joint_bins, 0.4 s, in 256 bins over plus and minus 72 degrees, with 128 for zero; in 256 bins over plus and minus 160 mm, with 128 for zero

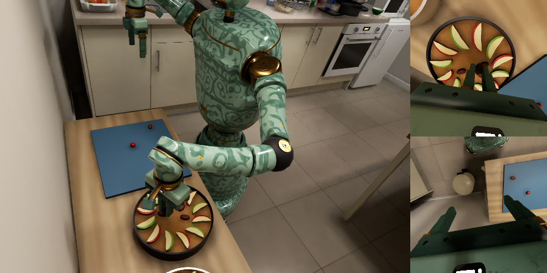R joints 140 43 -100 120 -95 110 -141, 407 -163 271, 0 0 -100, 0 100 0, 110. L joints 73 60 -52 85 118 -125 -95, 543 434 82, -1 0 -100, 38 -92 0, 16. Torso joints 224. Base. Camera 730 792 704, -46 -60 -65, -85 50 14

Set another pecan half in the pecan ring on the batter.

128 128 128 128 128 128 128 255 126 126 130 121 123 131 123 34 128 128 128 128
